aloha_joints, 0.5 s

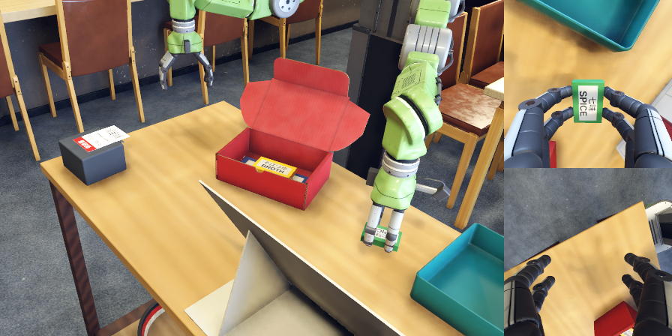R joints 9 -10 62 54 130 135 -34, 505 -263 127, 0 0 -100, -91 42 0, 109, tips 19 -63 147, 18 63 147, -18 63 147, -18 -62 147. L joints 29 23 29 42 141 116 -43, 548 454 80, 1 0 -100, 91 41 1, 40, tips 18 27 146, 18 -28 146, -18 -28 146, -18 28 146. Torso joints 764. Base. Camera 1193 782 672, -56 -61 -56, -75 66 4
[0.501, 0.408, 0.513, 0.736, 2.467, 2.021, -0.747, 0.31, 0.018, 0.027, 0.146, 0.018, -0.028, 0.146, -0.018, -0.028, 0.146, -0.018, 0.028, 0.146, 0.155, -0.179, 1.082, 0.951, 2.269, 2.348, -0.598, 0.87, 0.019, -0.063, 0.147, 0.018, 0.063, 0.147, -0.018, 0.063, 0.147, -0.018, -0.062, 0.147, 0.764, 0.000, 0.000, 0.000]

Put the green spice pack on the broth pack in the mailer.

[0.337, 0.134, 0.781, 0.918, 2.290, 2.313, -0.778, 0.20, 0.018, 0.012, 0.141, 0.018, -0.005, 0.138, -0.018, -0.006, 0.139, -0.018, 0.005, 0.138, 0.155, -0.178, 1.081, 0.951, 2.270, 2.348, -0.597, 0.87, 0.019, -0.063, 0.147, 0.018, 0.063, 0.147, -0.018, 0.063, 0.147, -0.018, -0.062, 0.147, 0.764, 0.000, 0.000, 0.000]
